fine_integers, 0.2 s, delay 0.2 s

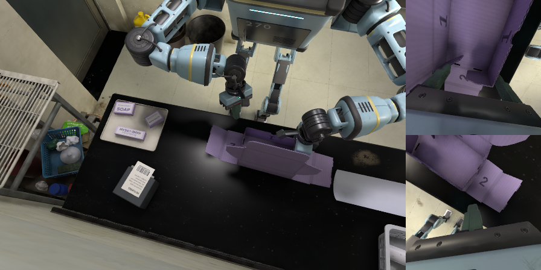R 418 -50 109, 28 16 -95, 72 -68 11, 0. L 487 192 71, 7 0 -100, -100 -1 -7, 99. Base. Camera 845 -9 941, -35 -16 -92, -28 96 -5
41754,-4964,10863,-28091,-12434,-5088,0,48684,19247,7113,-21991,21737,-807,9926,0,0,0

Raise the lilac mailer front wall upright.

48228,-13283,9298,-30457,-3864,-8587,31,48686,19202,6418,-22082,21976,-457,9882,-3,1,2
